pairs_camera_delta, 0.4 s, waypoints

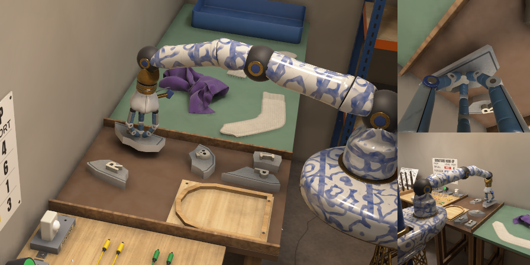R -177 -3 1897, -15 82 55, 12 57 -82, 12, tips 0 -14 146, 12 7 147, -12 7 146. Base. Camera 1083, 9 -85 -53

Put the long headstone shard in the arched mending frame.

position x=+1 y=-14 z=-9 rotation rx=-0.1 ry=+0.0 rz=-0.1 grip=-12 thumb thumb_x=+0 thumb_y=+8 thumb_z=-3 index index_x=-11 index_y=-6 index_z=-6 middle middle_x=+11 middle_y=-6 middle_z=-6 | base forward=+0 left=+0 turn_left=+0.0
